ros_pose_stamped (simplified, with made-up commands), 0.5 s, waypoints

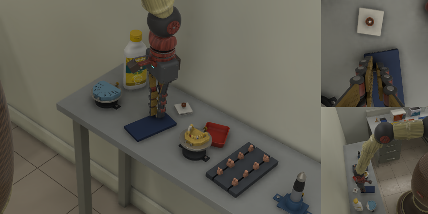R 500 -361 32, 1 0 -100, -68 -73 0, 6. Camera -582 -682 947, 75 22 -63, 32 -95 5
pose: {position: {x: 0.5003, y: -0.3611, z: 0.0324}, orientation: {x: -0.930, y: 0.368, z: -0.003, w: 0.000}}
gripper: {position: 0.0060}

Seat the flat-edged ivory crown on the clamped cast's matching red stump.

pose: {position: {x: 0.5008, y: -0.3611, z: 0.0399}, orientation: {x: -0.932, y: 0.362, z: -0.003, w: -0.001}}
gripper: {position: 0.0027}
